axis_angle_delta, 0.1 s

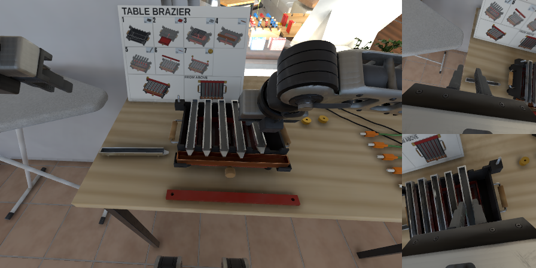R 417 -123 117, 51 -1 -86, -2 -100 0, 20. L 414 300 209, 57 -1 -82, -3 -100 0, 28. Base. Head 1 49. Camera 118 2 407, 66 1 -75, 2 -100 0

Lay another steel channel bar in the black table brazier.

right position: 0.1 0.0 -0.7; rotation: 0.02 -1.00 0.00 0.5; gripper: 0.0
left position: 0.0 0.0 0.0
base: 0.0 0.0 0.0
head: -0.1 0.0
